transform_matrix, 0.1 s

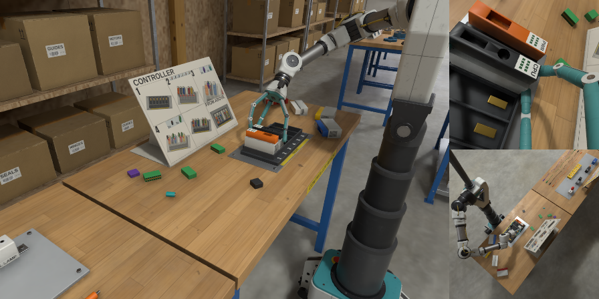R 445 56 924, 4 73 -68, 100 -3 2, 87, tips 0 -108 194, 20 12 200, -15 12 199. Base. Camera -15 967 1398, 48 -74 -48, -83 -55 2
matrix: 0.010 0.999 0.036 0.445 0.685 -0.033 0.728 0.056 0.729 0.018 -0.684 0.924; gripper: 0.087; thumb: 0.000 -0.108 0.194; index: 0.020 0.012 0.200; middle: -0.015 0.012 0.199
base: 0.000 0.000 0.000

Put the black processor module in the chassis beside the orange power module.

matrix: 0.009 0.999 0.037 0.451 0.686 -0.033 0.727 0.056 0.728 0.019 -0.686 0.927; gripper: 0.073; thumb: 0.000 -0.076 0.204; index: 0.014 -0.007 0.195; middle: -0.014 -0.007 0.195
